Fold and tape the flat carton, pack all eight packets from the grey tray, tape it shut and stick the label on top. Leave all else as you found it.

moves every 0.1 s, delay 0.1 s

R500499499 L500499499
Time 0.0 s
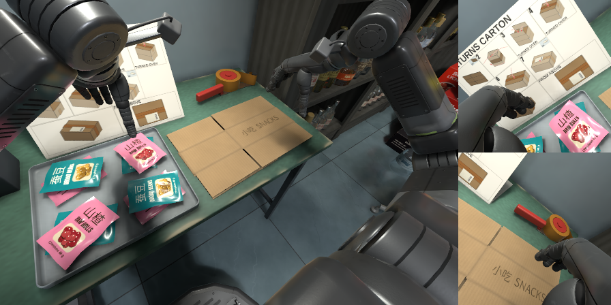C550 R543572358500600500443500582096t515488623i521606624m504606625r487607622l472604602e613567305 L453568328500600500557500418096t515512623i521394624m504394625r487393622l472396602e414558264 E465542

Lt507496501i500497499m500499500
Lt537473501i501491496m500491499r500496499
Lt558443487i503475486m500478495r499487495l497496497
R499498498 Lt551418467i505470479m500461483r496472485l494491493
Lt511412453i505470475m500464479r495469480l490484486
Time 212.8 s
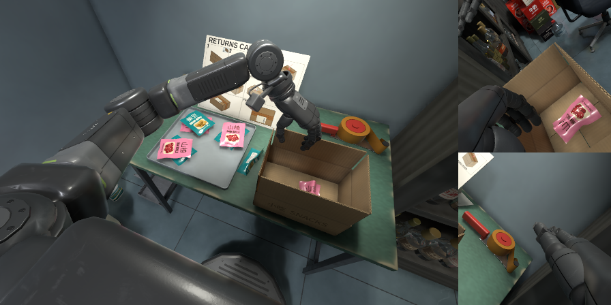C554 R624590295503596528512472595030t556604575i527644597m504654602r483645598l460623585e627540182 L536601335508600496409509541041t515481624i521425625m504425626r488424622l472422609e440579333 E522553

L447500526494502489500
L448502527495502489500
L452505526495502489500
L461514522495502490500
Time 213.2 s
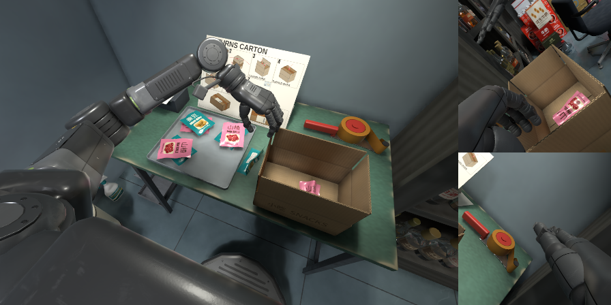C554 R624590295503596528512472595030t556604575i527644597m504654602r483645598l460623585e627540182 L516602345524596489413526542041t515481624i521425625m504425626r488424622l472422609e422583326 E522553

L472524518495502491500e483511487
L486538513496502492500e495515489
L496548510496501493500
L503554507497501493500
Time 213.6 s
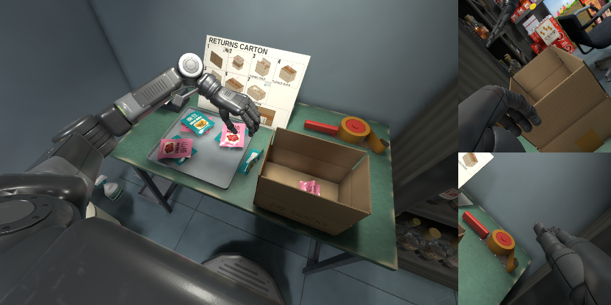C554 R624590295504596528512472595030t556604575i527644597m504654602r483645598l460623585e627540182 L509614351534592483418538542041t515481624i521425625m504425626r488424622l472422609e417587323 E522553

L505552506497501494500
L503534504
L501513501500500499500
hold
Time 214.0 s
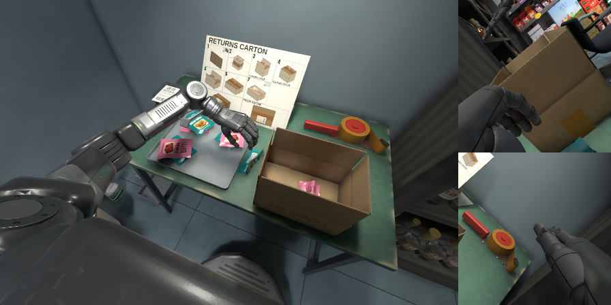C554 R624590295503596528512472595030t556604575i527644597m504654602r483645598l460623585e627540181 L510631353540589479421545541041t515481624i521425625m504425626r488424622l472422609e423596319 E522553

hold
L499499500
hold
L500501500
L507511498
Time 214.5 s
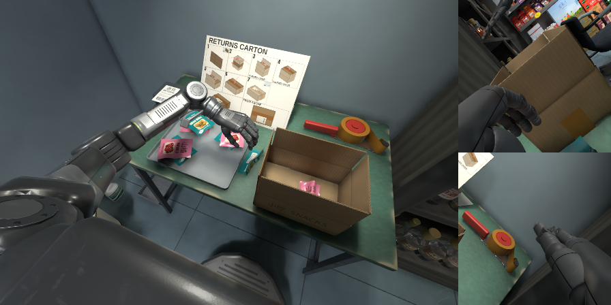C554 R624590295503596528512472595030t556604575i527644597m504654602r483645598l460623585e627540182 L510631353540589479421545542041t515481624i521425625m504425626r488424622l472422609e423597319 E522553

L514521496
L517527495
L514527497
L509526498
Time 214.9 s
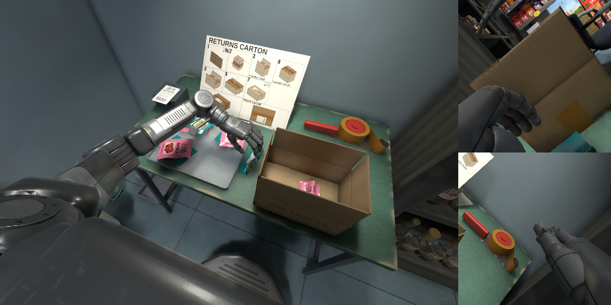C554 R624590295503596528512472595030t556604575i527644597m504654602r483645598l460623585e627540182 L516641351540589479421545542041t515481624i521425625m504425626r488424622l472422609e429601318 E522553

L505524499e510506499
L501523499e508505499
L500521500e507505498
L499514499
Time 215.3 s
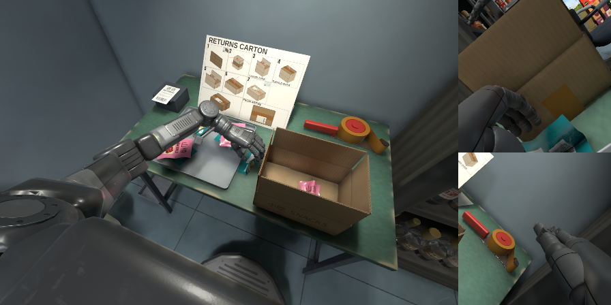C554 R624590295503596528512472595030t556604575i527644597m504654602r483645598l460623585e627540182 L518650351540589479421545541041t515481624i521425625m504425626r488424622l472422609e432603317 E522553

hold
L498501500500500500500t500503501
Lt500504501
L498501501t500505501
Lt500505501
Lt500506500
Lt500496500i500505500m500506500r500505500l500505500
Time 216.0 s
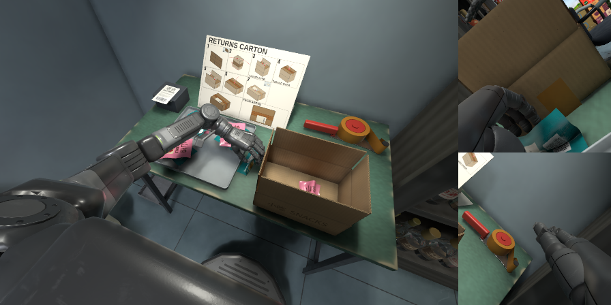C554 R624590295503596528512472595030t556604575i527644597m504654602r483645598l460623585e627540182 L518652351540589479421545542039t515479625i521425625m504425626r488424622l472422609e434603317 E522553

Lt500495500
Lm500506500r500505500l500505500
Lt500496500i500505500m500506500r500506500l500505500
Lt500496500m500506500r500505500l500505500
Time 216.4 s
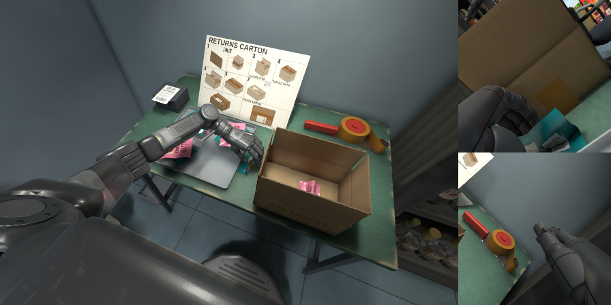C554 R624590295503596528512472595030t556604575i527644597m504654602r483645598l460623585e627540182 L518652351540589479421545542029t515474624i521430625m504431626r488429622l472427609e434603317 E522553

Lt500496500i500505500m500506500r500506500l500505500
Lt500496500i500505500m500506500r500506500l500505500
Lt500496500i500505500m500506500r500506500l500505500
Lt500496500i500505500m500506500r500506500l500505500
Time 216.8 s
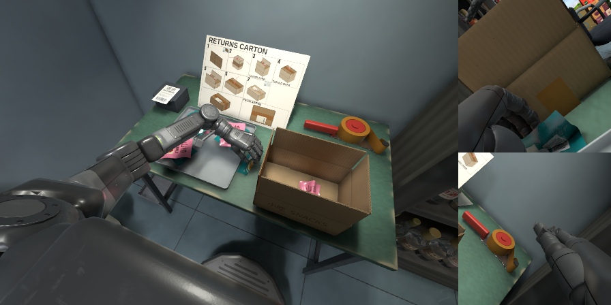C554 R624590295503596528512472595030t556604575i527644597m504654602r483645598l460623585e627540182 L518652351540589479421545542016t515469625i521437625m504440626r488437622l472434609e434604317 E522553

Lt500495500i500505500m500506500r500506500l501505500
Lt500495500i500505500m500506500r500506500l501505500
Lt499495500i500505500m500506499r500506500l500505500
Lt499495500i500505500m500506499r500506499l500505500
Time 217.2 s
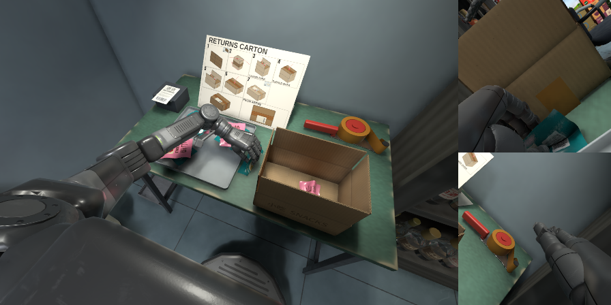C554 R624590295503596528512472595030t556604575i527644597m504654602r483645598l460623585e627540182 L518652351540589479421545542006t516465625i521442625m504446626r488444622l473439609e434604317 E522553

Lt500494500i500505500m500506500r500506499l500505500
Lt500493500i500506500m500505500r500506500l500505500
Lt500492499i500506499r500505500l500505500
Lt500494499i500508498l500505500
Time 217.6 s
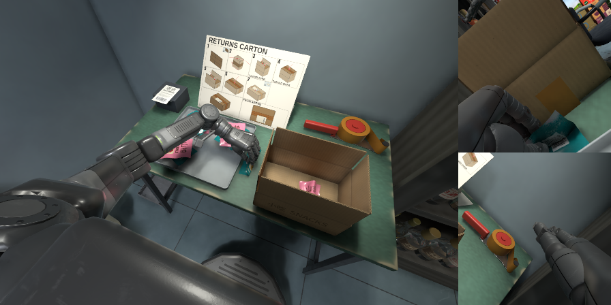C554 R624590295503596528512472595030t556604575i527644597m504654602r483645598l460623585e627540182 L518652351540589479421545542000t515463626i522446627m504450627r487451622l472446609e434604317 E522553

Lt500490497i499506498m500505498l500505500
Lt501483494i499509497m501507497
Lt502476491i498511495m501508495
Lt502476491i498512495
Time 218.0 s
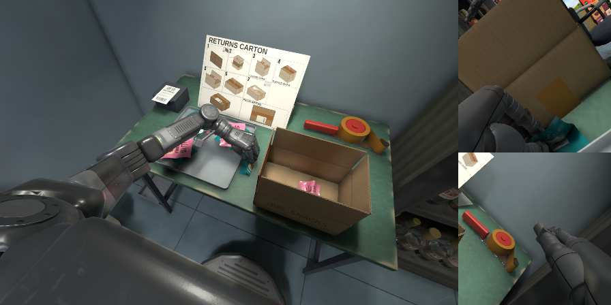C554 R624590295503596528512472595030t556604575i527644597m504654602r483645598l460623585e627540182 L518652351540589479421545542000t515462626i522447626m504450627r487453622l472451609e434604317 E522553

hold
hold
hold
L497491501
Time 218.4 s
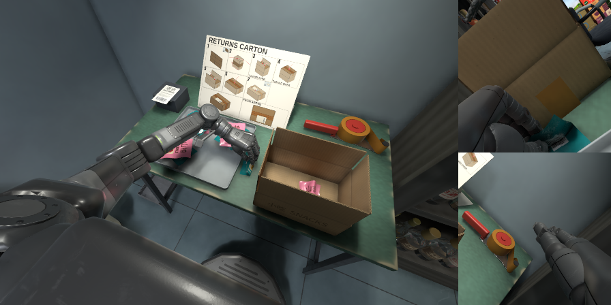C554 R624590295503596528512472595030t556604575i527644597m504654602r483645598l460623585e627540182 L518652351540589479421545542000t516461625i520446627m503450627r487453622l472451609e434604317 E522553

L494483502
L491477504
L490475504
L489473505m501508496
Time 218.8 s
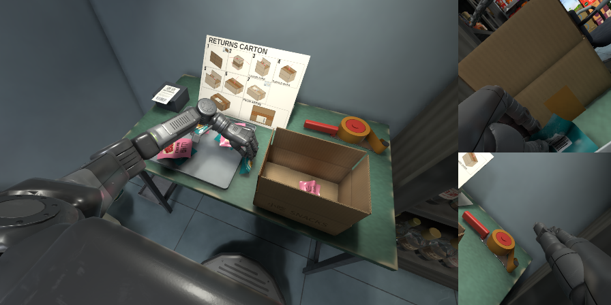C554 R624590295503596528512472595030t556604575i527644597m504654602r483645598l460623585e627540182 L516645352540589479421545542000t517460625i520445627m504450626r487453622l472451609e431602318 E522553

L489473504
L492482503
hold
L499499500499500500500
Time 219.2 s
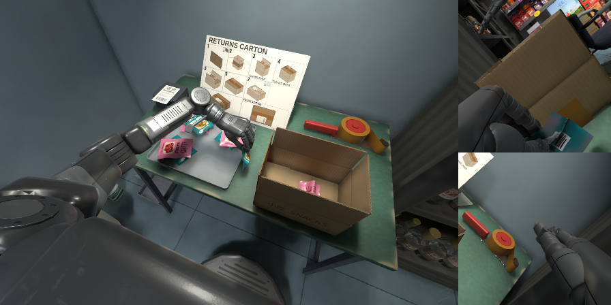C554 R624590295503596528512472595030t556604575i527644597m504654602r483645598l460623585e627540182 L512637353540589479421545542000t518460625i520444627m504451626r487453622l472451609e426599319 E522553

hold
hold
hold
hold
